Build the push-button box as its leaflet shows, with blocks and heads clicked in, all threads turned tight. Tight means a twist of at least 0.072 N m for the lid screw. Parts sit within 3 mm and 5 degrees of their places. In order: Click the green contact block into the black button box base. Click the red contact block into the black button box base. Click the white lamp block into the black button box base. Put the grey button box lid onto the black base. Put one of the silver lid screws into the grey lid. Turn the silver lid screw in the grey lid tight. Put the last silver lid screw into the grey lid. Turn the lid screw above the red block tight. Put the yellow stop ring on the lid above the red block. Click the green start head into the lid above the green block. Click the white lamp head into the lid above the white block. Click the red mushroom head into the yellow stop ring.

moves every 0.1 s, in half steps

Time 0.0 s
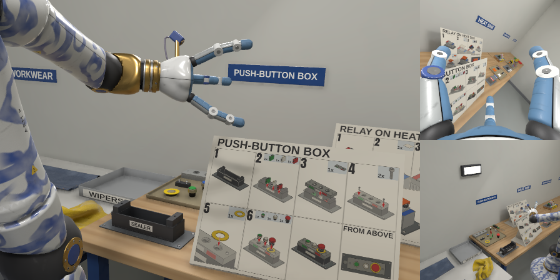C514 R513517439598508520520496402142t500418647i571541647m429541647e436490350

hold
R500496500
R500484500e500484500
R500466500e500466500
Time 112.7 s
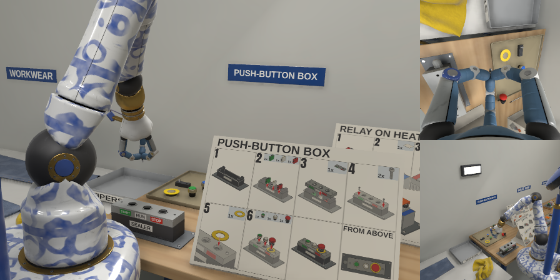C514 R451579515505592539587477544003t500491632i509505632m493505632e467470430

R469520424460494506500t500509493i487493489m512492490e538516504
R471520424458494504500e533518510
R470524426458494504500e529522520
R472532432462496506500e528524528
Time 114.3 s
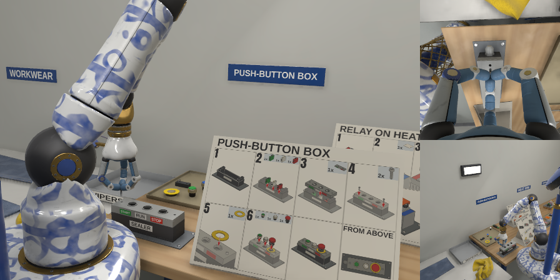C514 R442593491500600500584500554003t500491632i509505632m492505632e476478439

R500510500
R500510500
R500510500
R500510500498500500500
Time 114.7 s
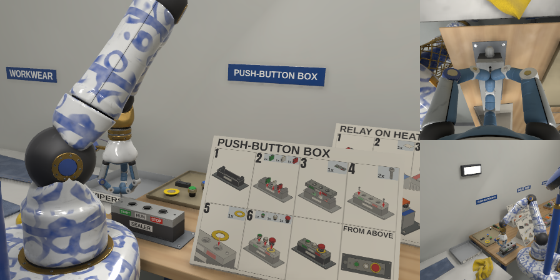C514 R442595491500600499585501553003t500491632i509505632m492505632e477479441

R500508500
R502508500
R502508498
R500510498
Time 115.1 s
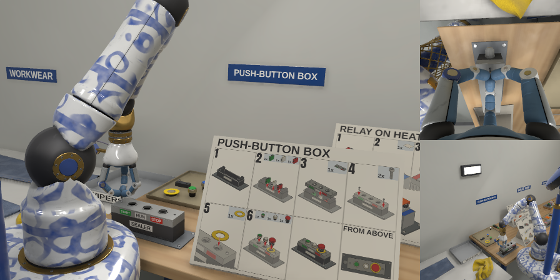C514 R443597491500600498584501553003t500491632i509505632m492505632e477480442

R498510500
R498510502
R500508502
R500508502
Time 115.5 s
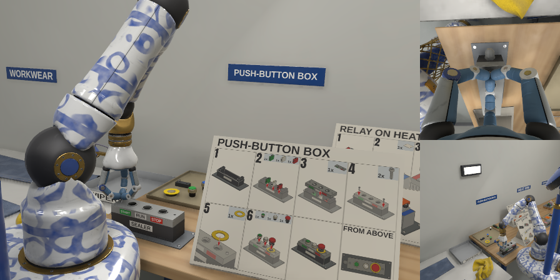C514 R442599491500600498584501554003t500491632i509505632m492505632e477481444

R500510500
R500510500
R500508502
R500500500
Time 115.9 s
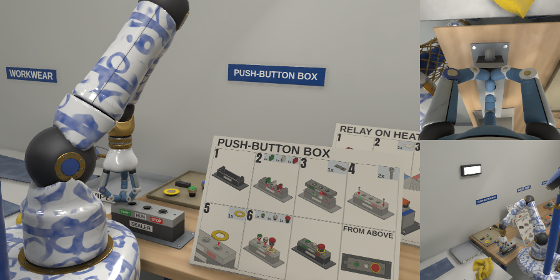C514 R442601491500600498584501553003t500491632i509505632m492505633e477481445

hold
hold
hold
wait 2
R500500502500546500500
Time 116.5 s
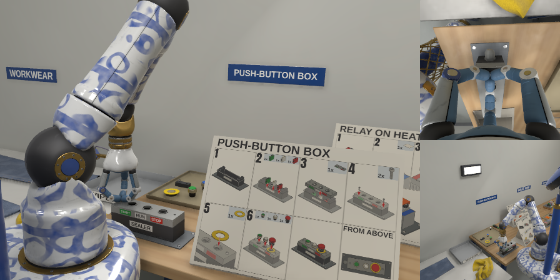C514 R442601491500600498584501553003t500491632i509505632m492504633e477481444

R500500502500592500500t500509494i489494491m511493491
R498500502500612500500t500508495i489494492m510493493e458478500
R498500502500614500500i490494493
R500502502500614498500m509493493e458484502
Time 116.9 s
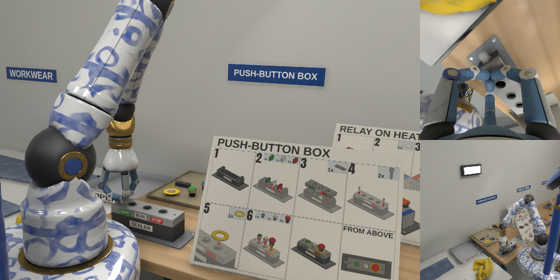C514 R442601491499600499599501484003t500491633i509505632m492504633e469477444

R498502502500614498500t500507495
R498504500500614498500m509494493e438482504
R498504500500612498500e422480507
R498504500498602498500i491495493e412484507
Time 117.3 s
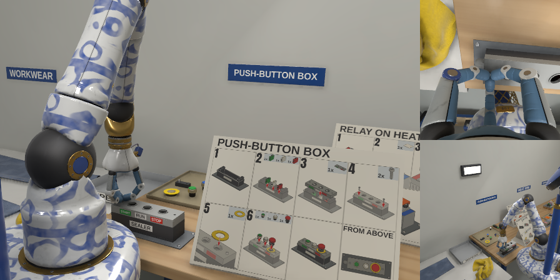C514 R442601491500600499556499417003t500491633i509505632m492505633e457473445

R500506500498590498500m508494494
R500506498498584498500
R500506498500582498500
R500506498500582498500
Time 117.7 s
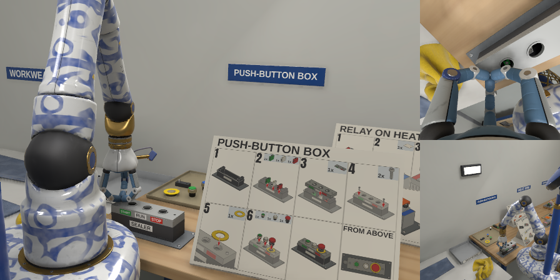C514 R442601491499600499496498400003t500491632i509505632m492504633e437471445

R500508496498586496500e363526516
R500508494496592496500e333552522
R500508496498586496500t500505497i494497495m506496496e315582523
R500506500502550498500t500502499i498499499m502499499e369572516
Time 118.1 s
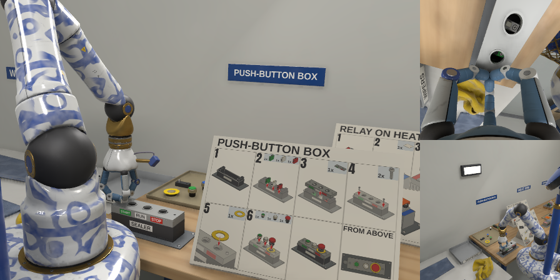C514 R442600491500600497438498422003t500490632i508504632m492504632e406480448

R500504500502502498500t500500501i501501500m500501500e438540506
R502504500500448500500t500499500i501501500m499501500e490508503
R500504498498410500500t500498500i502502500m498502500
R500502498500392502500t500497500i503502500m497502500
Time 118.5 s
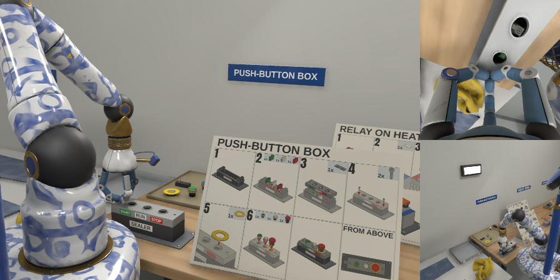C514 R442601491500600499461499408006t500489632i509505632m491505632e400484449

R500502498500388502500t500496500i504502500m496502500e554468495
R500500500500388502500i502501500
R500500500500390502500m498501500
R500498500500390502500i501501501
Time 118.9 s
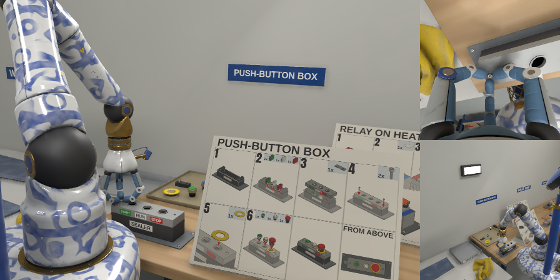C514 R442601491500600499539499408013t500485632i512507632m487507632e411478448

R500498500500390502500
R500500500500390502500
R500500500500390502500
R500500500500390502500
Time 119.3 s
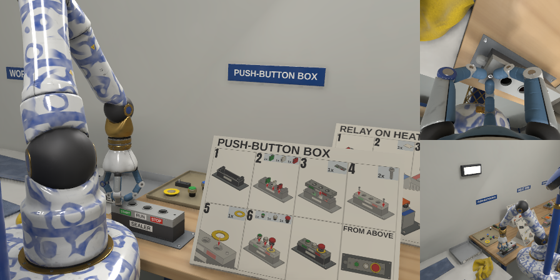C514 R442601491500600499593500464014t500485632i513508633m487507632e419475447

R500500500500390502500
R502500500500390502500
R500498500500388502500
R500500500500390502500
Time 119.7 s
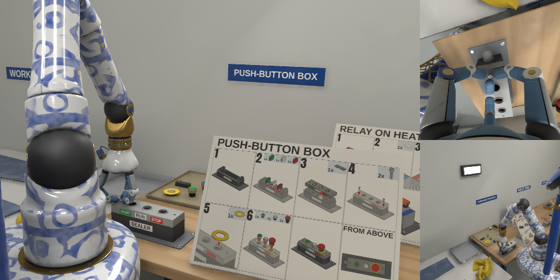C514 R442601491500600499590501543014t500485632i513508633m487507632e426473447

R500500500500390502500
R502500500500390502500
R500500500500390502500
R500500500500390502500
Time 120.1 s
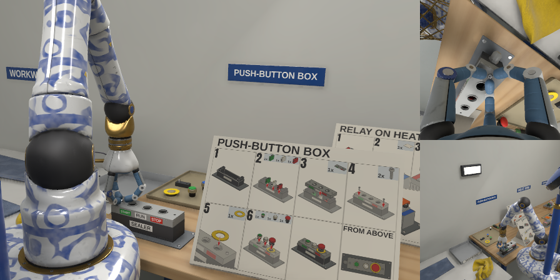C514 R442601491500600499532502595014t500485632i513508633m487507632e432472446

R500500500500390502500
R502498500500388502500
R500500500500388502500e518500501
R500500500500390502500
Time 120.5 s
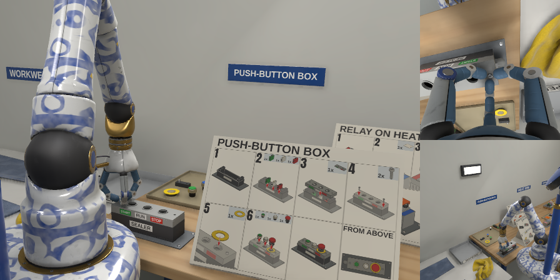C514 R443601491499600498454501589014t500485632i513508633m487507632e438472446

R500500500500390500500
R502500500500390500500
R500500500500390502500t500503500i497498500m503499500
R500500500500390502500t500505500i496498500m504498500
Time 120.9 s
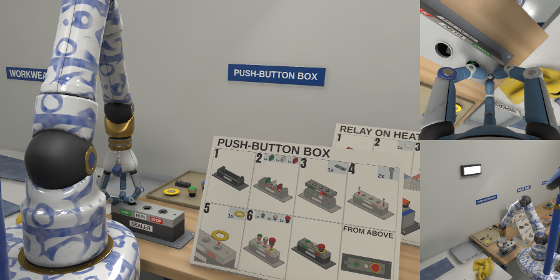C514 R442601491500600498404500529013t500486632i513507633m487507632e442472446

R500500500500390502500i496497500
R500500500500390500500t500504500i496497500m504498500
R500500502500400500500t500499500i496497500m500501500
R500500500500440500500t500501499i497499498m502499499
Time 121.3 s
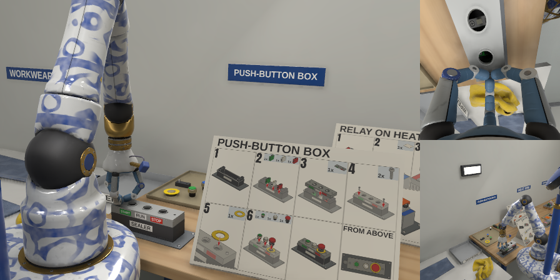C514 R443601491501600498412500453005t500490633i509505634m491505633e447472446

R500500500500478502500t500504497i494497495m505497496
Rt500507496i492495492m508495494
Rt500504498i495496495m506497496
R500500500500510500500t500502498i496497496m504498497
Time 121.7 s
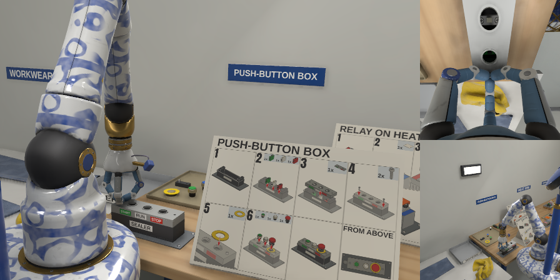C514 R443601491500600498417499445004t500490632i508505632m491505632e448472446

R500500500500550498500
R500502500500588498500
R500500500500608498500
R500500498500610500500t500503499
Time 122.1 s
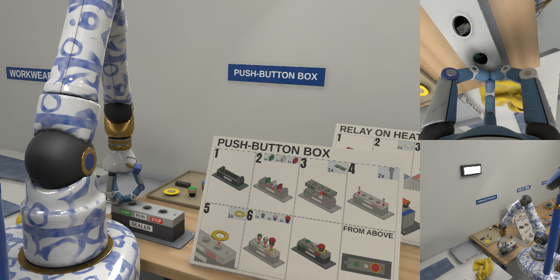C514 R442601491500600498400500494004t500490631i509505632m492505631e445472446

R500500498500612500500
R500500498498610498500m503497498e470500504
R500500498498610498500
R500500500500610498500t500502499
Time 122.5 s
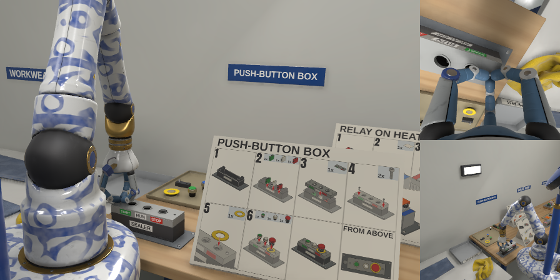C514 R443601491500600498426501568004t500490632i508505632m491505632e439472446

R500500498500612498500
R500500498500612498500
R500502498500610500500
R500502498500610500500
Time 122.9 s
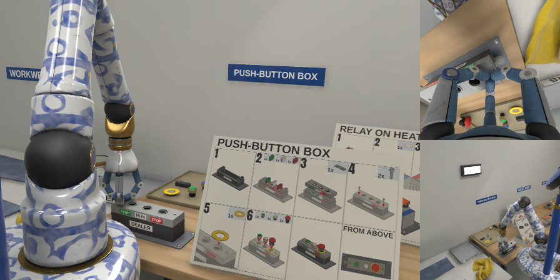C514 R443601491499600498498502600004t500490631i508505632m491505632e435472447

R500500498500610498500
R500500498500610498500
R500502498500610498500
R500502498500610498500
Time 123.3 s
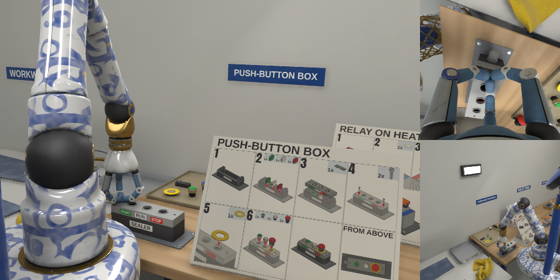C514 R443601491499600499571501571004t500490631i509505632m492505632e429472447

R500502498500610498500e464508502
R500502498500610500500
R500502498500610500500
R500502498500610498500
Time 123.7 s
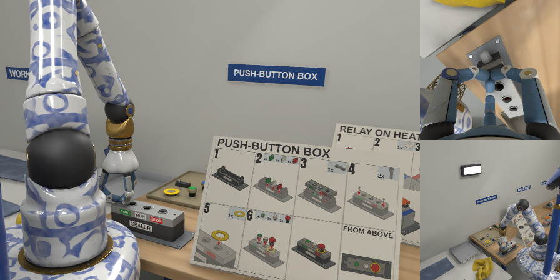C514 R443601491499600499600501499004t500490631i509505632m492505631e423474447

R500502498498610498500
R500502498498610498500
R500502498500612498500
R500502498500612498500
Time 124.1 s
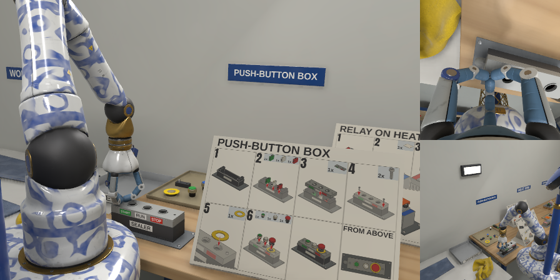C514 R442601491499600499568500427004t500490632i509504632m492505631e415476448

R500502498500610498500e450520505
R500502498498610498500i495498497m501497498
R500502498498610498500
R500502498498610498500
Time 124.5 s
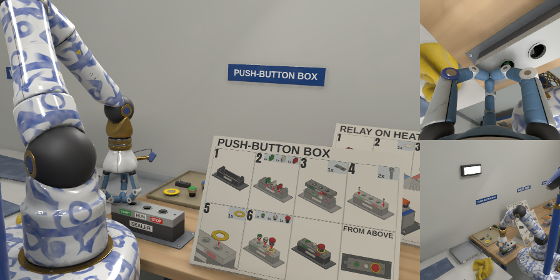C514 R442601491500600499495499400004t500490632i509504632m491504631e406481449

R500502498500610496500
R500502498500600496500t500502499i497499498m502499499e448536505
R500502498500558498500t500501500i499500500m501500500
R500502498498506500500t500499500i501500500m500501500
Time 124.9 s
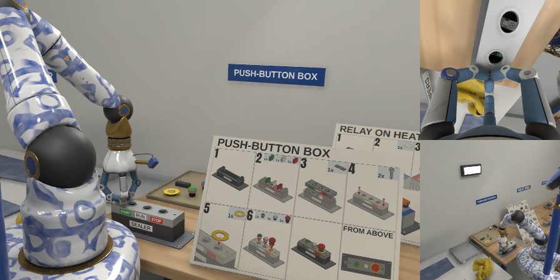C514 R442601491501600499436500423004t500489632i509504632m491504631e397486449

R500502498498450502500t500498500i502501500m499501500
R500502498500408502500t500498500i503501500m498501500
R502500498500390502500t500497500i503502500m497502500
R500500500500388502500i502501500m498501500e540476496
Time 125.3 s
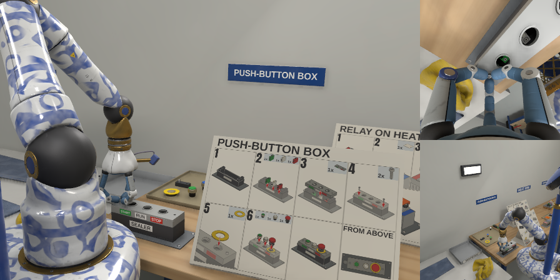C514 R443601491500600499484499401009t500487632i511506632m489505631e403482449

R500500502500390502500
R500500500500390502500
R500498500500390502500
R500498500500390502500i501501500
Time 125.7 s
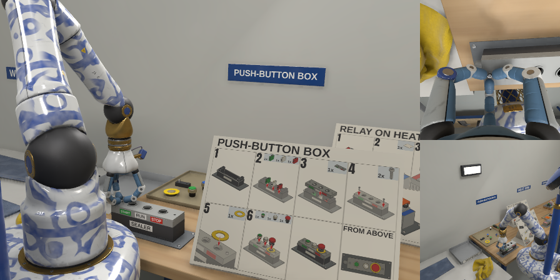C514 R442602491500600499560499420011t500486632i512506632m488505631e412478448

R500500500500390502500i501501501m499501501
R500500500500390502500t500500501
R500498500500390502500m499502501
R500498500500390502500
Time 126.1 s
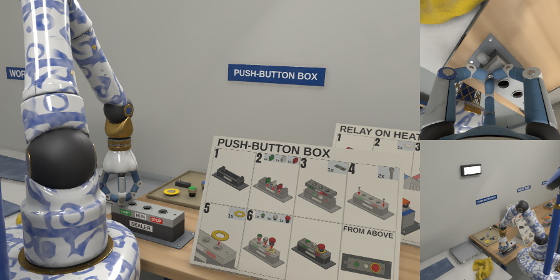C514 R442601491500600499599500487013t500485632i512507632m487506632e420474447

R502500500500390504500
R500500500500390504500
R500500500500390502500
R500500500500390502500
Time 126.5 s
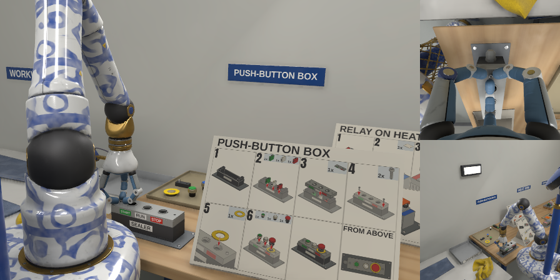C514 R442601491499600499579501562013t500485633i512507632m487507632e428473447

R500500500500390502500i501501500
R502500500500390502500
R500500500500390502500e518498499
R500500500500390502500
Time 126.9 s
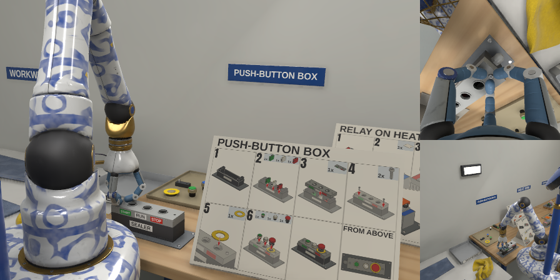C514 R442602491499600498511502599014t500485633i513508632m487507632e433472447

R500498500500390502500
R502498500500390502500
R502500500500390502500
R500502500500390500500
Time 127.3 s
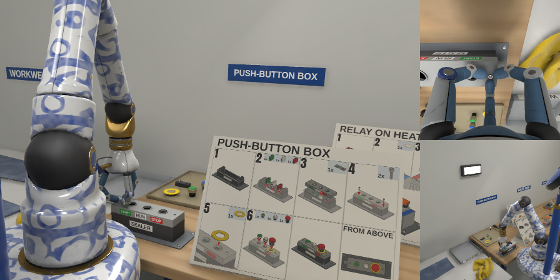C514 R443601491499600498436501577014t500485633i513508632m487507632e438472446

R500500500500388500500
R500500500500390502500t500503500i497498500m502499500
R500500502500390502500t500505500i496497500m504498500
R500500502500390502500
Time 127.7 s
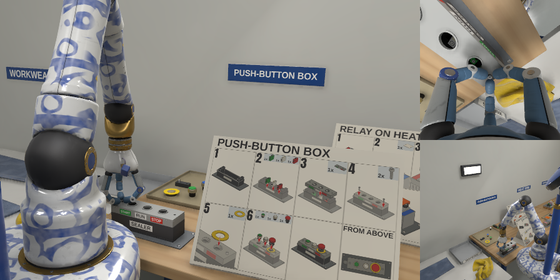C514 R443602491500600498400500507010t500488632i511507633m489507632e443472446

R500500500500390502500t500504500i496497500m504498500
R500500500500400502500t500499500i496498500m504498500
R500500498500438502500t500501499i498499499m502499499
Rt500503497i496498496m504498496
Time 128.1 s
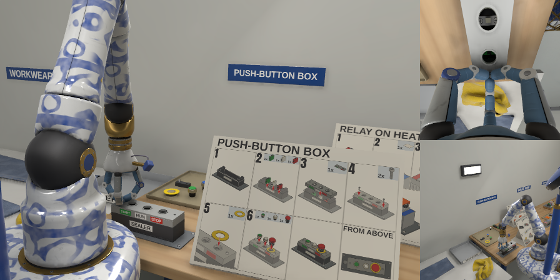C514 R443601491500600498417499444005t500489633i509505633m491505633e447472446

R500502500
Rt500503498i497498497m504499497
R500500500500512500500i498498498
R500500500500550498500m504498498
